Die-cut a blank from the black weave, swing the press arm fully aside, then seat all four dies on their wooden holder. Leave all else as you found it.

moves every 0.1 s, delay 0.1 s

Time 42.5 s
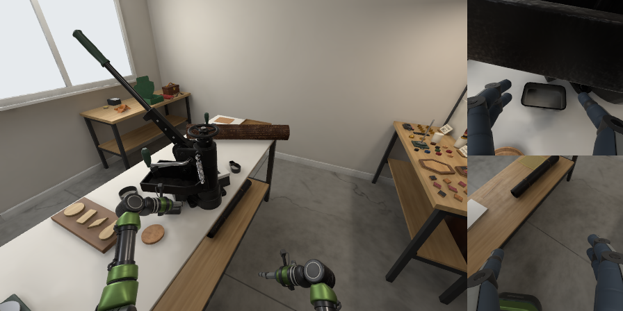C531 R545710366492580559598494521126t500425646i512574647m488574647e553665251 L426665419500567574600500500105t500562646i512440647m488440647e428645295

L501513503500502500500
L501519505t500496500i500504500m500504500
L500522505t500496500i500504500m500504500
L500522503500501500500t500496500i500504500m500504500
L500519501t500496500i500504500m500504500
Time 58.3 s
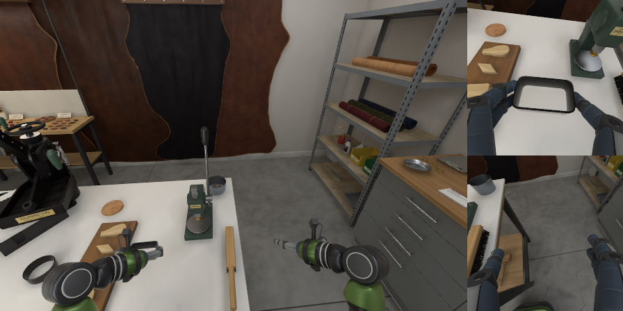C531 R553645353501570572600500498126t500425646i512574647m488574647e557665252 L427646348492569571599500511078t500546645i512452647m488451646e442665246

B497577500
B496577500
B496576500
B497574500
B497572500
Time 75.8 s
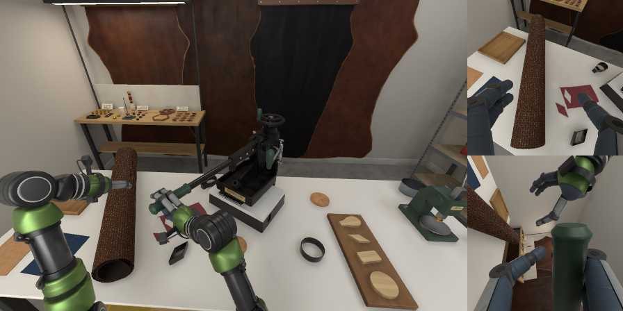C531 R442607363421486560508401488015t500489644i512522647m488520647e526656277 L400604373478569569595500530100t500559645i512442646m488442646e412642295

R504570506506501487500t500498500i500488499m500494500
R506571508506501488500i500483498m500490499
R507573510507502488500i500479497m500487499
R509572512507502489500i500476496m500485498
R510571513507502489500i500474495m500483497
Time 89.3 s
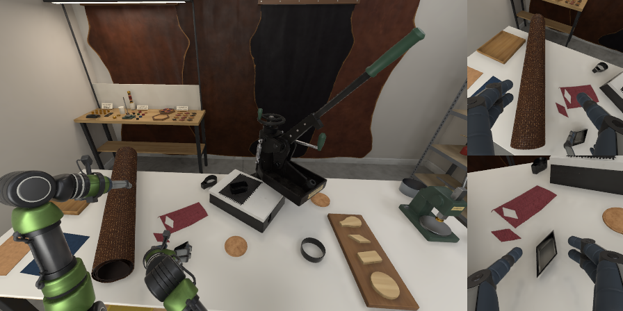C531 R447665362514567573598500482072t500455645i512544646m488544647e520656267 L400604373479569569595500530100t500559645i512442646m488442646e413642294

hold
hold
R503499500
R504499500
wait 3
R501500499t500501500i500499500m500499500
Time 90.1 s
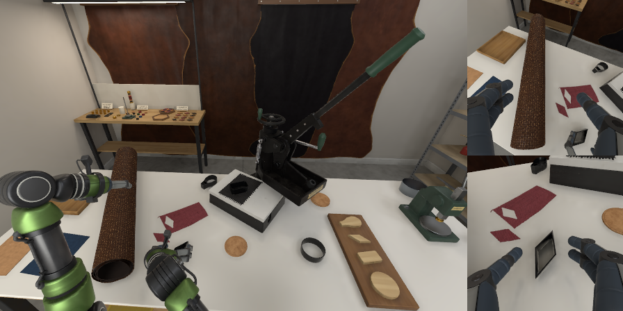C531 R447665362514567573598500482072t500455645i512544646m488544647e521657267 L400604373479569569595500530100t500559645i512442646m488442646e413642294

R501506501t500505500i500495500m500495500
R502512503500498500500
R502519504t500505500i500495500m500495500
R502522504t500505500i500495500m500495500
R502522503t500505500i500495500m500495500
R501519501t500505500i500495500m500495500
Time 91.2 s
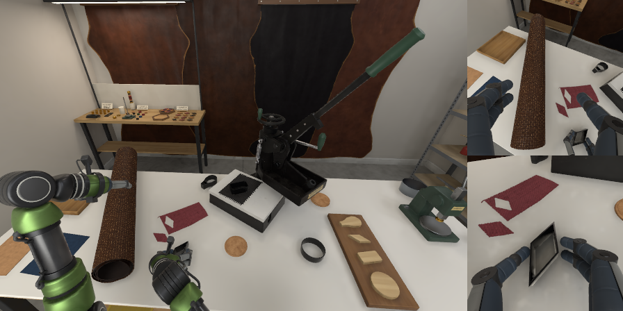C531 R448675364513567573599499483046t500468646i512531647m488531647e523658266 L400604373479569569595500530100t500559645i512442646m488442646e413642294

Rt500505500i500495500m500495500
Rt500505500i500495500m500495500
Rt500500499i500500499m500498500
Rt500510497i500493498m500492498
Rt500520492i500485495m500485495
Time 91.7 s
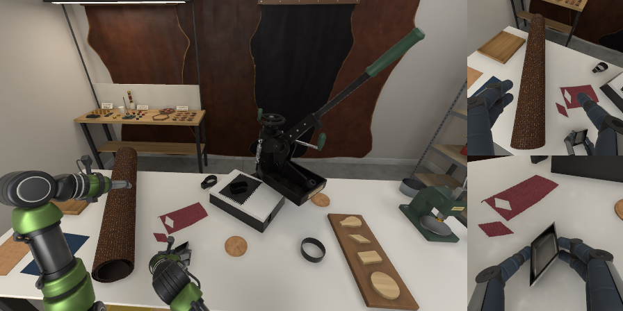C531 R448675364513567573599499483037t500473645i512527646m488527647e523658266 L400604373479569569595500530100t500559645i512442646m488442646e413642294

Rt500527489i500479494m500479493
Rm500479493
Rt500522492i500481494m500481494
Rt500516495i500485496m500485496
R501497499
R503488499
R507478500500501500500t500517495
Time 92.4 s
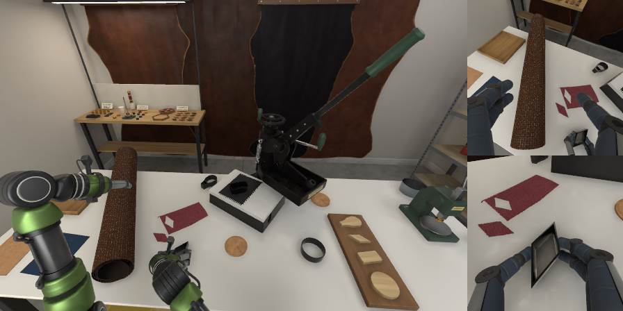C531 R448675364513567573599499483034t500475644i512526646m488526647e523658266 L400604373479569569595500530100t500559645i512442646m488442646e413642294

R523475502500505500500
R542478503500509500500
R559483505500513500500t500520493i500483495m500483494
R569486506500516500500t500522492i500481494m500481494
R574488507500517500500t500525490i500479493m500479492
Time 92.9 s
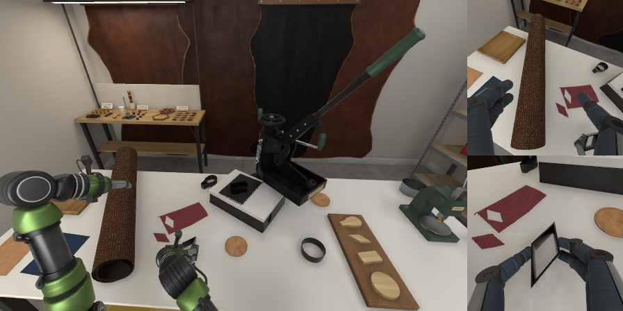C531 R460667365519567572597500474034t500475644i512526646m488526646e528659265 L400604373479569569595500530100t500559645i512442646m488442646e413642294

R575490507501517500500m500479493
R576491507501518499500
R575491507500518499500t500524491
R575491507500518499500
R575492507500518500500
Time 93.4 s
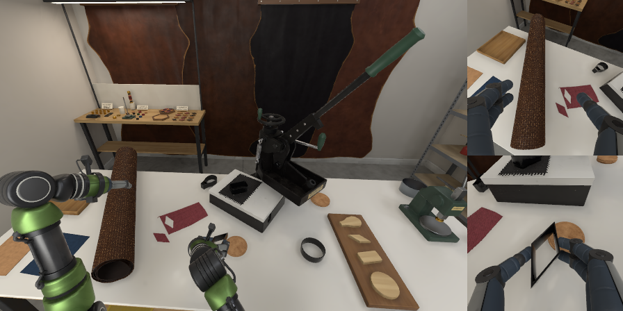C531 R487664367534567566589499455034t500475644i512526646m488526646e535662262 L400604373479569569595500530100t500559645i512442646m488442646e413642294

R576493506500518500500
R576493506500519500500
R576493505500519500500
R576494505501519499500
R576494505501518499500
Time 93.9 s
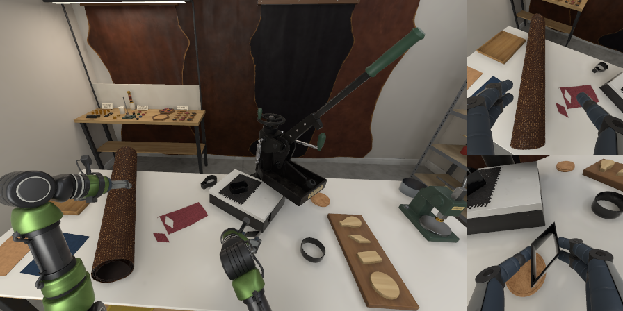C531 R516661369549567556576500435034t500475644i512526646m488526646e541663260 L400604373479569569595500530100t500559645i512442646m488442646e413642294

R576494505501518499500
R576495505500518500500
R576496505500519500500
R576496505500519500500
R576497505500519500500
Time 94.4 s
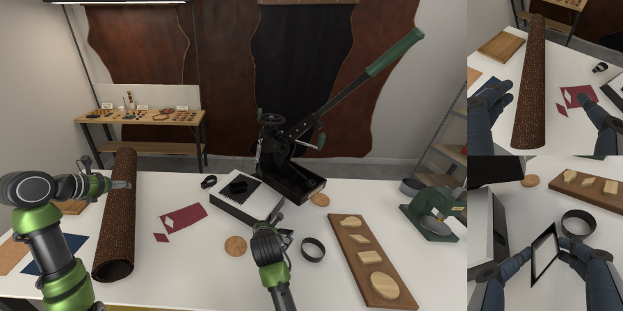C531 R546660371561567542557500418034t500475644i512526646m488526646e546663261 L400604373479569569595500530100t500559645i512442646m488442646e413642294

R576497505500518500500
R576497505500518499500
R577498505500518499500
R577498505500519499500
R577498506501519500500
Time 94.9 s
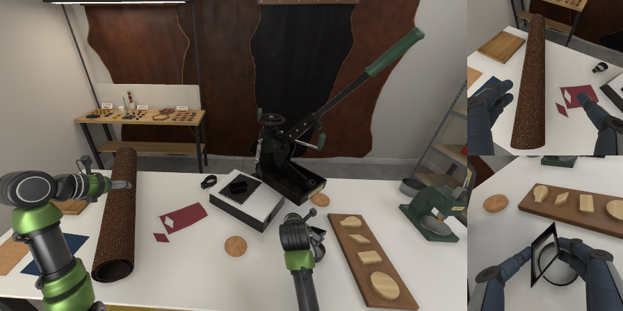C531 R576659373570567526535499406034t500475644i512526646m488526646e550662266 L400604373479569569595500530100t500559645i512442646m488442646e413642294

R576498506501518500500
R576499506501518500500
R575499506500518500500
R571501506500517500500
R564503506500515499500
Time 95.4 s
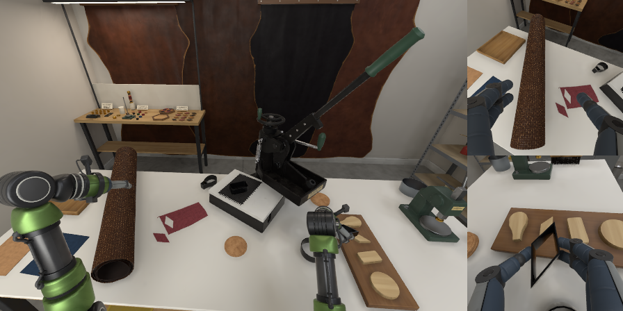C531 R606659375574567508511500401034t500475644i512526646m488526646e556659276 L400604372479569569595500530100t500559645i512442646m488442646e412642294

R546510504500511499500
R528516502
R512515500
hold
hold
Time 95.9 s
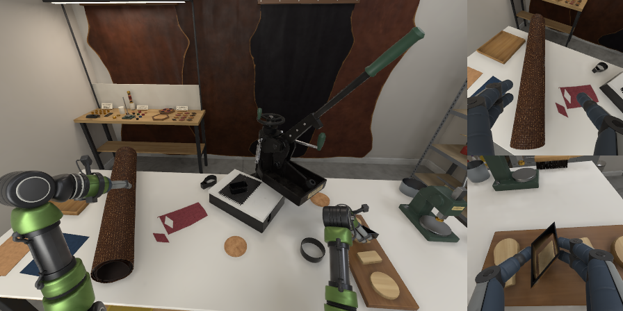C531 R624663376574567497496499400034t500475644i512526646m488526646e561656282 L400604372479569569595500530100t500559645i512442646m488442646e412642293

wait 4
R499499499
hold
hold
R500502500500501500500
R501506501500502501500
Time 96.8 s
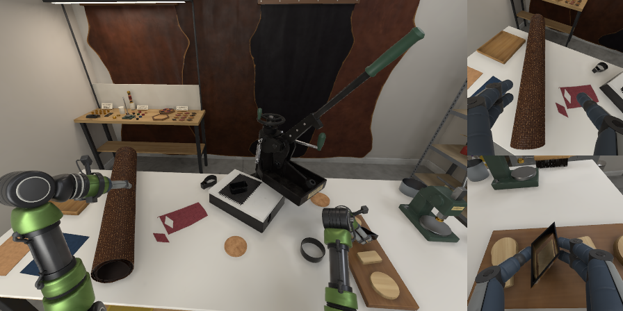C531 R624664376574567497496499400034t500475644i512526646m488526646e561656281 L400604372479569569595500530100t500559645i512442646m488442646e412642294

R501509501
R501510500
R500510499
R500509499
R500509499
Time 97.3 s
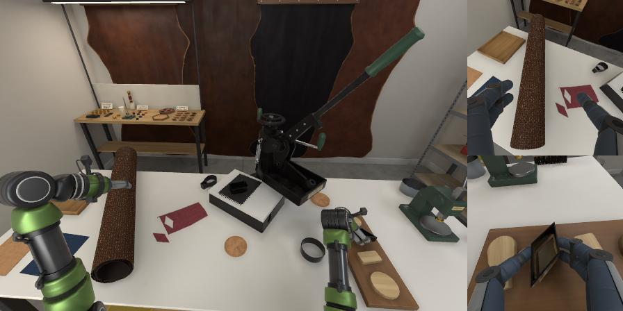C531 R624667377574567496494499400034t500475644i512526646m488526646e561656282 L400604372479569569595500530100t500559645i512442646m488442646e412642294

R500509499500500500500
R500509499
hold
hold
hold
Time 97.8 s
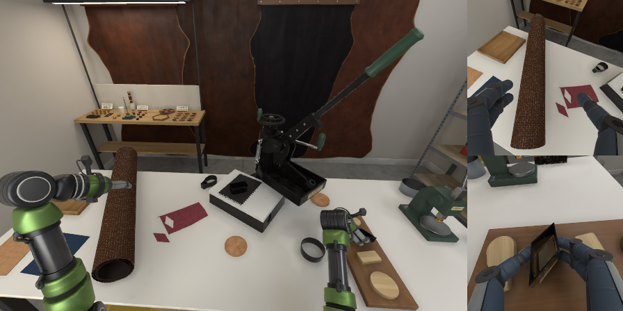C531 R624668377574567496495499400034t500475644i512525646m488526646e562656282 L400604373479569569595500530100t500559645i512442646m488442646e413642294

hold
hold
hold
Rt500523492i500479493m500478492
R501497498
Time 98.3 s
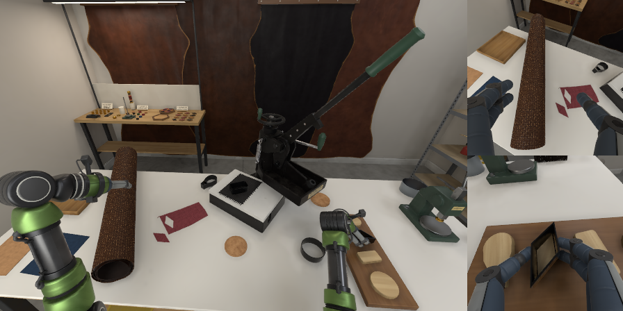C531 R624670376574567495495499400034t500475644i512526646m488526646e561656281 L400604373479569569595500530100t500559645i512442646m488442646e413642294

R501491498
R501484499
R501480499
R500482499
hold
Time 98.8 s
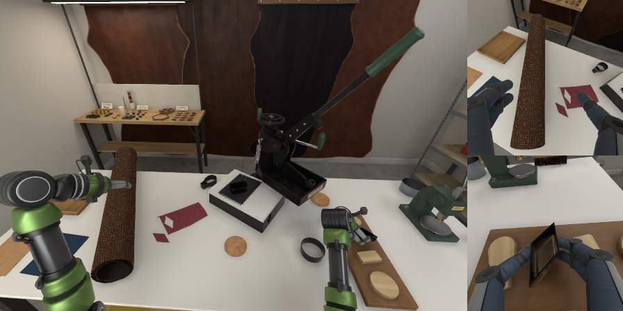C531 R624665376574567496495499400034t500475644i512525646m488526646e561656282 L400604372479569569595500530100t500559645i512442646m488442646e412642294

hold
hold
R500498499
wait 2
R498502498500498500500
R497505498500496500500
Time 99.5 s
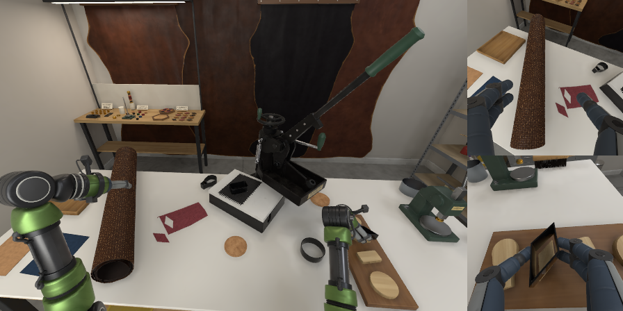C531 R624663376574567496495499400034t500475644i512525646m488526646e562656282 L400604372479569569595500530100t500559645i512442646m488442646e412642294

R497508498
R498508498
R499508499
R500508499
R500508499
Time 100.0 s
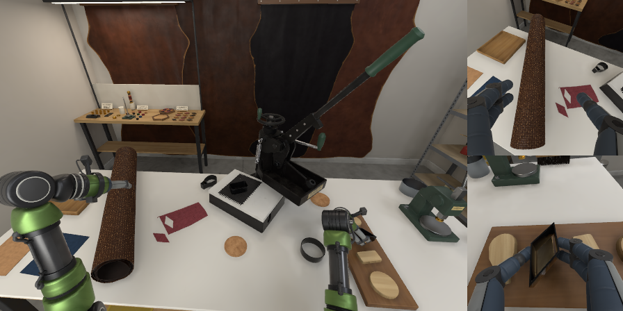C531 R623667376574567498498499400034t500475644i512525646m488526646e561657280 L400604372479569569595500530100t500559645i512442646m488442646e412642294

R500507499
R500507499
hold
R499503498
hold
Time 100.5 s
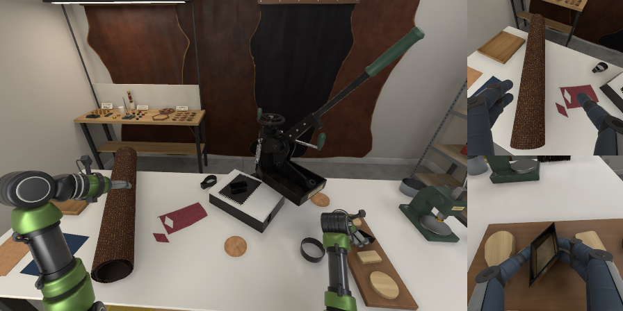C531 R623669376574567498498499400034t500475645i512525646m488526646e561657279 L400604372479569569595500530100t500559645i512442646m488442646e412642294

hold
hold
R500499498t500518494i500484495m500484495
R500497498t500506499i500495499m500494499
R498490498t500499500i500501500m500501500
R496481498t500498500i500502500m500502500
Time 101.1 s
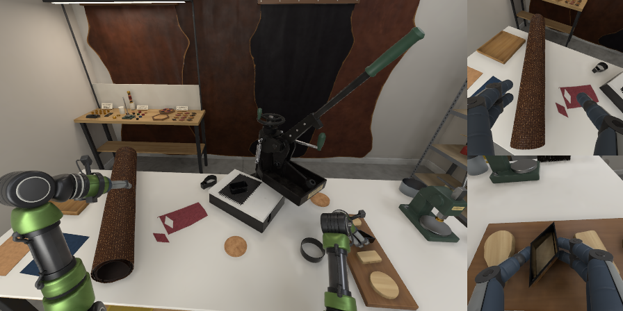C531 R623670376574567498498499400035t500474645i512525646m488526646e561657279 L400604372479569569595500530100t500559645i512442646m488442646e412642294

R491471499t500498500i500503500m500504500
R487465499t500497500i500504500m500504500
R486459499t500492500i500508500m500508500
R489456499
R494460499
